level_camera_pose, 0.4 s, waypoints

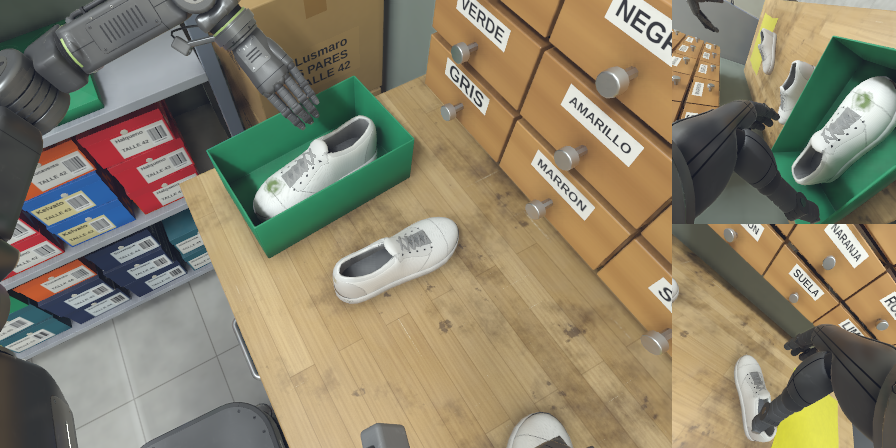R 115 439 -1, 0 100 0, 91 0 42, 81, tips 13 -10 103, 18 89 104, 3 90 105, -11 90 102, -24 88 86. L -117 527 526, 33 91 24, -50 -4 87, 81, tips 13 20 98, 18 -98 99, 3 -99 100, -10 -100 96, -23 -96 80. Camera 1624, -6 87 49, 100 7 0
R529610250500600500591500542081t500500500i500500500m500500500r500500500l500500500 L471632382533591524450496587081t500500500i500500500m500500500r500500500l500500500

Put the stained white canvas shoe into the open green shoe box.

done
